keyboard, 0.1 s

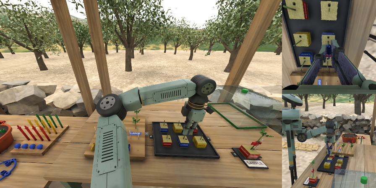R 234 382 341, -1 100 0, -1 0 -100, 10. Base. Camera 475, 0 46 89, 100 0 0

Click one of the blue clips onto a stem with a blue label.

> d1 x9
